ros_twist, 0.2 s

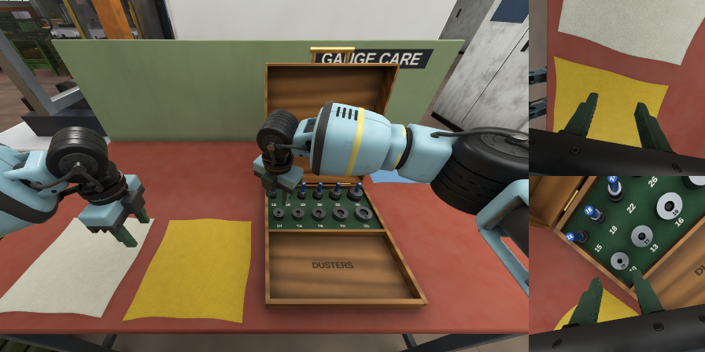R 541 -34 120, 12 -4 -99, -59 -81 -4, 41. L 427 290 130, -1 0 -100, 100 0 -1, 51. Base. Head 0 41. Camera 175 0 517, 75 0 -66, 0 -100 0

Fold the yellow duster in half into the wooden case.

right_twist: {linear: {x: -0.074, y: 0.041, z: -0.004}, angular: {x: 0.03, y: 0.07, z: -0.64}}
right_gripper: {position: 0.041}
left_twist: {linear: {x: -0.009, y: 0.001, z: -0.012}, angular: {x: 0.00, y: 0.00, z: 0.00}}
left_gripper: {position: 0.051}
cmd_vel: {linear: {x: 0.000, y: 0.000}, angular: {z: 0.00}}
head: {pan: 0.00, tilt: 0.00}
